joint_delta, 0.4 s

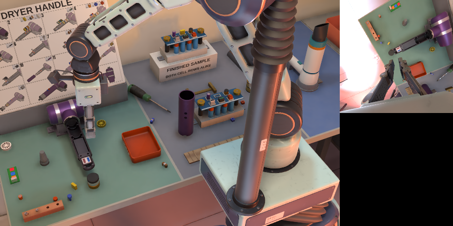R joints -56 23 -1 106 3 47 -26, 301 397 203, 1 6 -100, 98 -19 0, 17. Torso joints 346. Base. Camera -633 562 1125, 67 -29 -68, -39 -92 0

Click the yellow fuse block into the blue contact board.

R490613549420462483395500 B500500500
